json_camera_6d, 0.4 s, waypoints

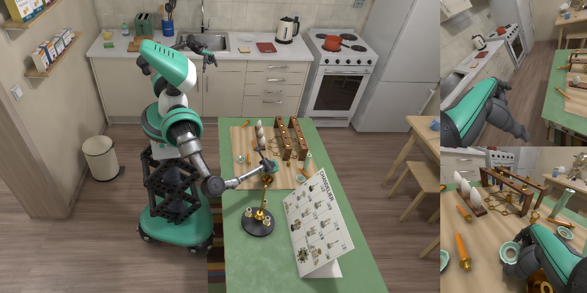R 267 129 1714, -28 40 87, 85 -32 42, 32, tips 15 14 124, 15 79 126, 6 44 71, -10 40 63, -21 39 57. L -63 -510 1872, 15 84 52, -69 47 -55, 71, tips 15 12 123, 15 -104 124, 6 -44 74, -10 -40 66, -21 -39 59. Base. Camera 1278, 4 -73 -68
{"right": {"position": [0.267, 0.129, 1.714], "rotation": [-0.448, -0.858, 0.250, 0.849, -0.322, 0.418], "gripper": 0.032, "thumb": [0.015, 0.014, 0.124], "index": [0.015, 0.079, 0.126], "middle": [0.006, 0.044, 0.071], "ring": [-0.010, 0.040, 0.063], "little": [-0.021, 0.039, 0.057]}, "left": {"position": [-0.063, -0.510, 1.872], "rotation": [0.711, 0.277, -0.647, -0.687, 0.468, -0.555], "gripper": 0.071, "thumb": [0.015, 0.012, 0.123], "index": [0.015, -0.104, 0.124], "middle": [0.006, -0.044, 0.074], "ring": [-0.010, -0.040, 0.066], "little": [-0.021, -0.039, 0.059]}, "base": [0.000, 0.000, 0.000]}

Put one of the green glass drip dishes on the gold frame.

{"right": {"position": [0.272, 0.110, 1.688], "rotation": [-0.448, -0.859, 0.250, 0.850, -0.322, 0.418], "gripper": 0.031, "thumb": [0.015, 0.015, 0.124], "index": [0.015, 0.078, 0.126], "middle": [0.006, 0.044, 0.071], "ring": [-0.010, 0.041, 0.063], "little": [-0.021, 0.039, 0.057]}, "left": {"position": [-0.063, -0.510, 1.872], "rotation": [0.711, 0.277, -0.647, -0.687, 0.468, -0.555], "gripper": 0.071, "thumb": [0.015, 0.012, 0.123], "index": [0.015, -0.106, 0.124], "middle": [0.006, -0.044, 0.074], "ring": [-0.010, -0.040, 0.066], "little": [-0.021, -0.039, 0.059]}, "base": [0.000, 0.000, 0.000]}
